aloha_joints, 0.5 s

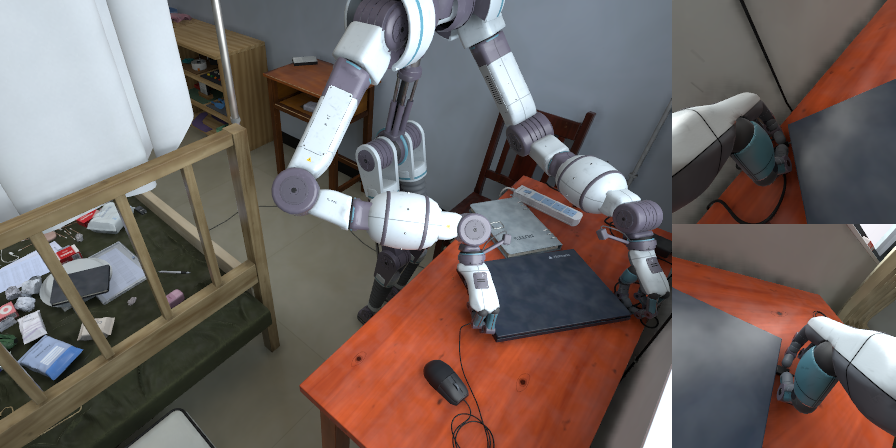R joints 10 50 -30 114 4 -80 87, 518 -385 416, 4 0 -100, 71 -70 3, 1, tips 21 43 134, 28 72 136, 9 56 78. L joints 43 6 -37 66 27 -52 2, 790 -59 411, 1 -9 -100, -88 47 -5, 0, tips 24 -48 133, 27 -70 135, 8 -55 79. Torso joints 563. Base. Camera 728 -1124 1323, -53 55 -64, 72 69 -1
[0.750, 0.108, -0.637, 1.157, 0.474, -0.913, 0.033, 0.00, 0.024, -0.048, 0.133, 0.027, -0.070, 0.135, 0.008, -0.055, 0.079, 0.167, 0.866, -0.522, 1.982, 0.070, -1.402, 1.512, 0.01, 0.021, 0.043, 0.134, 0.028, 0.072, 0.136, 0.009, 0.056, 0.078, 0.563, 0.000, 0.000, 0.000]

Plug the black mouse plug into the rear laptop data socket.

[0.740, 0.097, -0.638, 1.172, 0.434, -0.921, 0.077, 0.00, 0.027, -0.066, 0.122, 0.031, -0.052, 0.124, 0.008, -0.055, 0.080, 0.180, 0.847, -0.523, 1.975, 0.062, -1.427, 1.517, 0.00, 0.027, 0.061, 0.124, 0.031, 0.054, 0.124, 0.009, 0.056, 0.078, 0.562, 0.000, 0.000, 0.000]
